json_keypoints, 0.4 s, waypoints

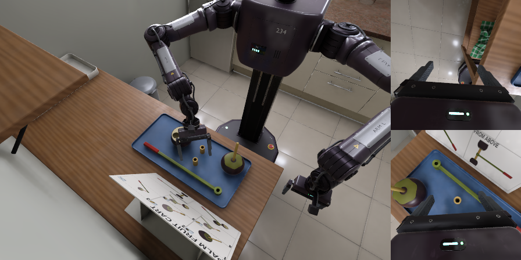R 564 -87 89, 44 37 -82, 65 -76 0, 110. L 520 342 61, 0 0 -100, 0 -100 0, 110. Base. Camera 927 151 881, -49 -31 -82, -50 86 -3
{"right": {"points": [511.3, -132.2, 186.8, 521.8, -37.8, 88.9, 605.8, -137.0, 88.5]}, "left": {"points": [519.8, 342.3, 181.3, 519.7, 277.0, 61.4, 519.6, 407.0, 61.2]}, "base": [0.0, 0.0, 0.000]}

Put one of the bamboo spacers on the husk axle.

{"right": {"points": [512.1, -133.6, 181.1, 532.5, -51.0, 83.1, 596.4, -126.6, 82.7]}, "left": {"points": [519.9, 342.4, 180.3, 519.6, 277.1, 60.5, 519.6, 407.1, 60.1]}, "base": [0.1, 0.0, 0.000]}
